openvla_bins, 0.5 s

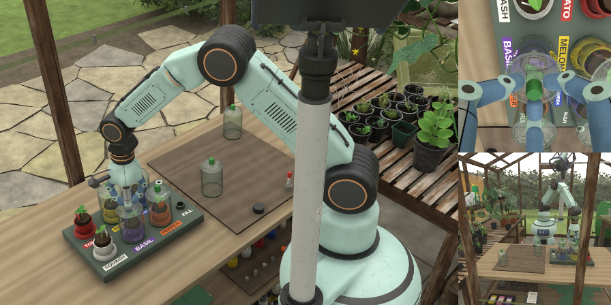R -274 136 1328, -3 81 59, -22 -58 79, 23, tips 0 -20 146, 16 9 146, -17 10 145. Base. Camera 1076, 1 -80 -60

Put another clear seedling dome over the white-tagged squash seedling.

137 93 112 128 128 128 46 128 127 128 128 128 128 129 127 129 128 128 128
